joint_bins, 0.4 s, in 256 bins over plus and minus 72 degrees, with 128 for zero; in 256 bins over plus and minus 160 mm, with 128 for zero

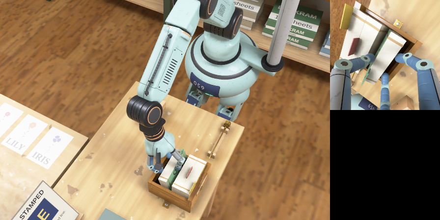R joints -7 30 86 20 58 79, 525 143 114, -5 30 -95, 11 -95 -30, 48, tips 0 -32 147, 28 16 147, -27 16 146. Torso joints 277. Base. Camera 961 444 1143, -47 -34 -81, -58 81 0

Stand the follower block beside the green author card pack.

125 124 127 126 132 133 100 128 128 128 128 128 128 128 128 128 128 128 128 128
